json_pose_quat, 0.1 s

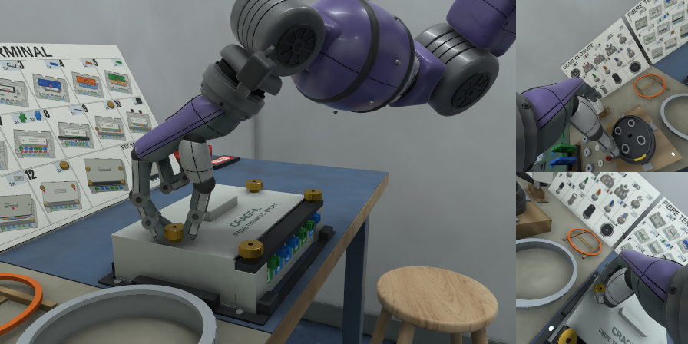R 423 36 73, 0 1 -100, 97 23 0, 15, tips 15 31 124, 24 61 126, 6 61 125, -10 43 55. L 411 353 255, 0 0 -100, -100 0 0, 96, tips 15 12 123, 21 -106 124, 4 -106 125, -13 -107 122. Base. Camera 156 400 245, 41 -88 -25, -91 -42 -1
{"right": {"position": [0.423, 0.036, 0.073], "rotation": [0.004, -0.621, -0.784, -0.002], "gripper": 0.015, "thumb": [0.015, 0.031, 0.124], "index": [0.024, 0.061, 0.126], "middle": [0.006, 0.061, 0.125], "ring": [-0.010, 0.043, 0.055]}, "left": {"position": [0.411, 0.353, 0.255], "rotation": [0.000, -0.707, 0.707, 0.000], "gripper": 0.096, "thumb": [0.015, 0.012, 0.123], "index": [0.021, -0.106, 0.124], "middle": [0.004, -0.106, 0.125], "ring": [-0.013, -0.107, 0.122]}, "base": [0.000, 0.000, 0.000]}

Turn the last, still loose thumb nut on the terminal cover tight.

{"right": {"position": [0.424, 0.036, 0.073], "rotation": [-0.001, -0.784, -0.621, 0.000], "gripper": 0.000, "thumb": [0.016, 0.038, 0.123], "index": [0.023, 0.058, 0.124], "middle": [0.006, 0.059, 0.123], "ring": [-0.010, 0.042, 0.056]}}
